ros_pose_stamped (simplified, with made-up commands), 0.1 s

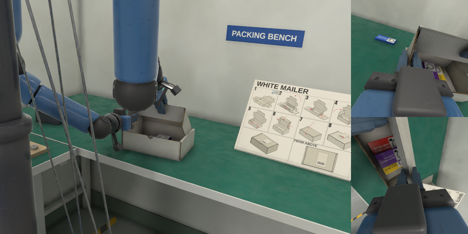R 499 -1 169, 58 10 -81, 80 15 59, 18. L 465 120 113, 97 23 -13, 23 -97 4, 16. Base. Camera -427 -645 502, 80 51 -31, 55 -83 6
right_pose: {position: {x: 0.4988, y: -0.0011, z: 0.1689}, orientation: {x: 0.609, y: 0.731, z: 0.236, w: 0.199}}
right_gripper: {position: 0.0176}
left_pose: {position: {x: 0.4655, y: 0.1199, z: 0.1126}, orientation: {x: -0.744, y: -0.102, z: -0.657, w: 0.061}}
left_gripper: {position: 0.0160}
base: {forward: 0.0000, left: 0.0000, turn_left: 0.000}

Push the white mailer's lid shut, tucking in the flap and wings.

right_pose: {position: {x: 0.4980, y: -0.0016, z: 0.1673}, orientation: {x: 0.611, y: 0.730, z: 0.235, w: 0.199}}
right_gripper: {position: 0.0133}
left_pose: {position: {x: 0.4655, y: 0.1196, z: 0.1131}, orientation: {x: -0.743, y: -0.103, z: -0.658, w: 0.061}}
base: {forward: 0.0001, left: 0.0000, turn_left: 0.000}
